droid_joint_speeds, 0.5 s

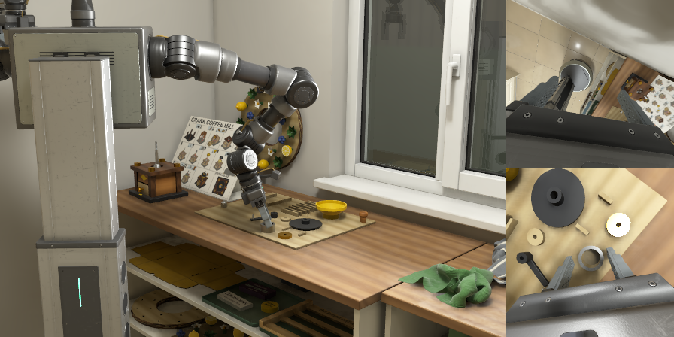R joints 57 69 -124 123 -54 -57 51, 189 -508 43, 1 -38 -93, -100 -2 0, 62. L joints 155 38 -127 117 -78 47 -150, 409 307 563, -1 0 -100, 79 -61 -1, 110. Torso joints 877. Base. Camera -1752 -443 666, 97 -1 -23, -1 -100 -1

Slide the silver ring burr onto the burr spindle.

[-0.03, -0.01, 0.00, -0.04, 0.06, 0.00, -0.05, 0.80, 0.00, 0.00, 0.00, 0.00, 0.00, 0.00, 0.00, 0.00, 0.000, 0.000, 0.000, 0.000]
